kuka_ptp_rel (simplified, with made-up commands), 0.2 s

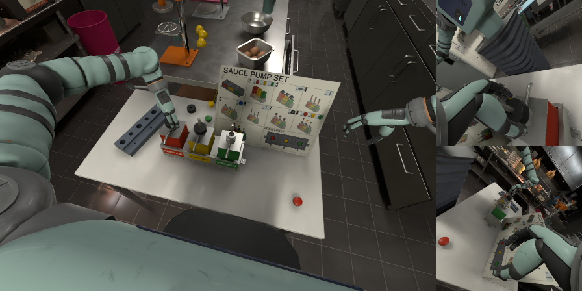R joints 35 69 -28 98 129 -86 -25, 441 -299 287, 0 0 -100, 26 97 0, 44, tips 12 11 105, 18 67 106, 3 67 106. L joints 64 59 -78 70 156 -101 -84, 443 292 193, 0 0 -100, 64 76 0, 55, tips 12 -5 105, 20 -73 106, 5 -73 106. Torso joints 385. Base. Head 14 57. Camera 70 16 703, 51 13 -85, 24 -97 0

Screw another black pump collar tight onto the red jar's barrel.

R: PTP_REL {A1 0.00, A2 -0.04, A3 -0.01, A4 -0.06, A5 -0.01, A6 -0.01, A7 -0.04}
R: GRIP(44.2)
L: PTP_REL {A1 -4.20, A2 6.67, A3 2.51, A4 8.55, A5 -5.40, A6 18.94, A7 10.68}
L: GRIP(55.9)
